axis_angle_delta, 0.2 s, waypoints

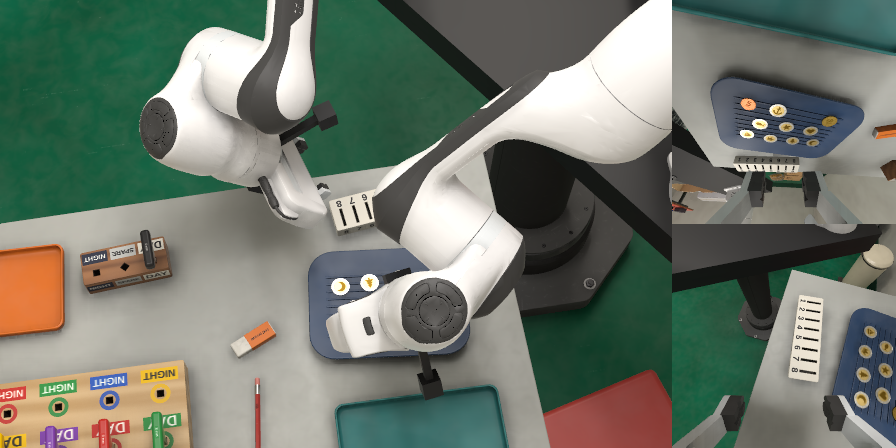R 535 -11 117, -58 22 -79, 30 95 5, 66. L 581 226 109, -15 -33 -93, 91 -41 -1, 30. Camera 938 588 1465, -25 -34 -90, -75 66 -4

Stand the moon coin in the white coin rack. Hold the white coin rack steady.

right position: 0.2 1.7 -3.3; rotation: 0.26 0.90 -0.35 7.1
left position: 0.3 -3.4 -1.8; rotation: -0.48 0.14 0.87 9.2
